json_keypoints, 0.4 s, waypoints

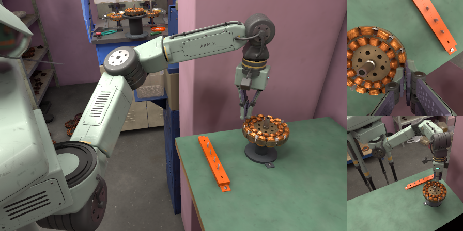R 754 47 134, 0 0 -100, -52 85 0, 1. Camera 226 -415 557, 43 73 -54, 85 -52 -3
{"arm": {"points": [754.2, 47.7, 253.6, 759.7, 38.5, 133.6, 748.8, 56.4, 133.5]}}

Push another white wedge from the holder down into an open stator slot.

{"arm": {"points": [754.0, 47.8, 246.3, 759.2, 39.0, 126.3, 748.8, 56.1, 126.3]}}
